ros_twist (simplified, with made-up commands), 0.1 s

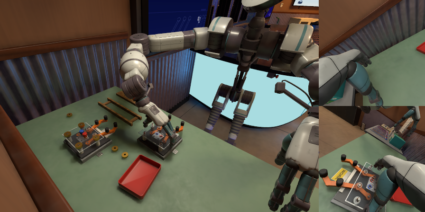R 694 -206 64, -5 2 -100, 11 99 1, 119, tips 21 -28 144, 30 142 146, 6 143 147. L 811 219 241, 1 0 -100, -100 0 -1, 119, tips 21 14 152, 30 -130 154, 6 -130 154. Base. Camera 1167 80 600, -70 -43 -56, -55 84 4

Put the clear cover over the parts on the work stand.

right_twist: {linear: {x: 0.000, y: 0.000, z: -0.012}, angular: {x: 0.00, y: 0.00, z: 0.00}}
right_gripper: {position: 0.119}
right_thumb: {thumb_x: 0.000, thumb_y: 0.000, thumb_z: 0.000}
right_index: {index_x: 0.000, index_y: 0.000, index_z: 0.000}
right_middle: {middle_x: 0.000, middle_y: 0.000, middle_z: 0.000}
left_twist: {linear: {x: 0.000, y: 0.000, z: 0.000}, angular: {x: 0.00, y: 0.00, z: 0.00}}
left_gripper: {position: 0.119}
left_thumb: {thumb_x: 0.000, thumb_y: 0.000, thumb_z: 0.000}
left_index: {index_x: 0.000, index_y: 0.000, index_z: 0.000}
left_middle: {middle_x: 0.000, middle_y: 0.000, middle_z: 0.000}
cmd_vel: {linear: {x: 0.000, y: 0.000}, angular: {z: 0.00}}
